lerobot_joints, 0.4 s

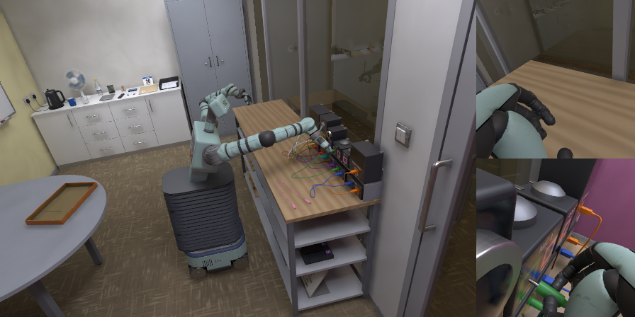R joints 124 51 -105 57 -137 97 -78, 772 -321 129, 47 0 -88, 1 -100 0, 1, tips 15 29 90, 15 46 92, 6 38 52. L joints 155 122 -100 131 -141 113 -110, 473 400 242, 46 -25 -85, -48 -88 0, 19, tips 14 -17 90, 14 -61 92, 5 -36 62. Torso joints 97. Base. Camera 110 -1737 1013, 8 87 -49, 98 -17 -13
{"right_j1.pos": 123.6, "right_j2.pos": 51.4, "right_j3.pos": -105.4, "right_j4.pos": 57.1, "right_j5.pos": -136.6, "right_j6.pos": 97.2, "right_j7.pos": -77.8, "right_grip.pos": 1, "right_thumb_x.pos": 14.8, "right_thumb_y.pos": 28.5, "right_thumb_z.pos": 90.1, "right_index_x.pos": 15.5, "right_index_y.pos": 46.1, "right_index_z.pos": 92.0, "right_middle_x.pos": 5.6, "right_middle_y.pos": 37.6, "right_middle_z.pos": 52.3, "left_j1.pos": 154.7, "left_j2.pos": 121.5, "left_j3.pos": -99.7, "left_j4.pos": 130.9, "left_j5.pos": -140.8, "left_j6.pos": 112.9, "left_j7.pos": -110.0, "left_grip.pos": 23, "left_thumb_x.pos": 13.6, "left_thumb_y.pos": -17.4, "left_thumb_z.pos": 90.1, "left_index_x.pos": 13.7, "left_index_y.pos": -61.0, "left_index_z.pos": 91.6, "left_middle_x.pos": 4.9, "left_middle_y.pos": -36.5, "left_middle_z.pos": 62.3, "t1.pos": 97.4, "forward.pos": 0.0, "left.pos": 0.0, "turn_left.pos": 0.0}

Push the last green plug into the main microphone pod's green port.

{"right_j1.pos": 123.4, "right_j2.pos": 52.2, "right_j3.pos": -104.9, "right_j4.pos": 58.9, "right_j5.pos": -139.0, "right_j6.pos": 94.9, "right_j7.pos": -72.9, "right_grip.pos": 0, "right_thumb_x.pos": 18.1, "right_thumb_y.pos": 51.3, "right_thumb_z.pos": 75.0, "right_index_x.pos": 20.7, "right_index_y.pos": 25.1, "right_index_z.pos": 75.1, "right_middle_x.pos": 5.6, "right_middle_y.pos": 37.6, "right_middle_z.pos": 52.4, "left_j1.pos": 154.7, "left_j2.pos": 121.5, "left_j3.pos": -99.7, "left_j4.pos": 130.9, "left_j5.pos": -140.8, "left_j6.pos": 112.8, "left_j7.pos": -110.0, "left_grip.pos": 23, "left_thumb_x.pos": 13.6, "left_thumb_y.pos": -17.5, "left_thumb_z.pos": 90.1, "left_index_x.pos": 13.6, "left_index_y.pos": -61.7, "left_index_z.pos": 91.6, "left_middle_x.pos": 4.9, "left_middle_y.pos": -36.4, "left_middle_z.pos": 62.2, "t1.pos": 97.4, "forward.pos": 0.0, "left.pos": -0.1, "turn_left.pos": 0.0}
